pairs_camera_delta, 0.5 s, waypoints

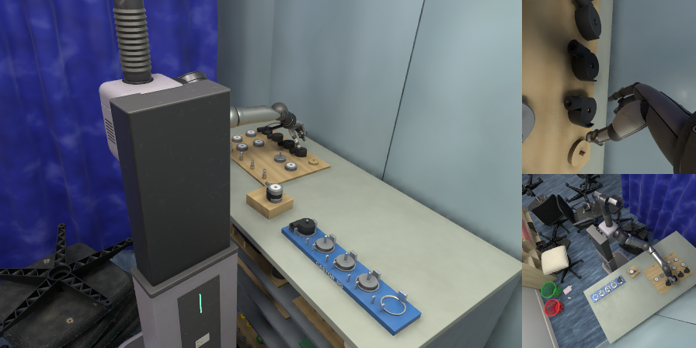R 169 -132 1609, 43 85 30, 35 -47 81, 45, tips 12 0 104, 12 78 105, 5 36 62, -8 34 55. Base. Camera 763, 4 -86 -51

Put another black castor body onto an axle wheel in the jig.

position x=+1 y=+23 z=+11 rotation rx=+0.1 ry=+0.2 rz=+0.4 grip=-1 thumb thumb_x=+0 thumb_y=+0 thumb_z=+0 index index_x=+0 index_y=+0 index_z=+0 middle middle_x=+0 middle_y=+0 middle_z=+0 ring ring_x=+0 ring_y=+1 ring_z=-1 | base forward=+0 left=+0 turn_left=+0.0
